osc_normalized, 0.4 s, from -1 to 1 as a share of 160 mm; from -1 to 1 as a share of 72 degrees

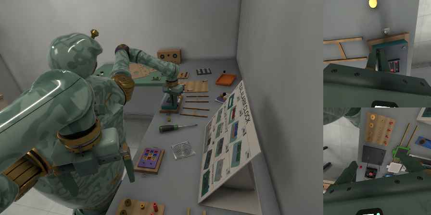R 346 -182 1081, -1 0 -100, 82 57 -1, 110. L 237 519 857, -1 1 -100, -96 28 1, 8. Base. Camera 598 -350 1404, -39 76 -51, 91 39 -12

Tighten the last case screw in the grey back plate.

[0.000, 0.000, 0.000, 0.000, 0.000, 0.000, -1.00, -0.002, 0.001, 0.000, -0.003, 0.009, -0.616, 1.00, 0.000, 0.000, 0.000]
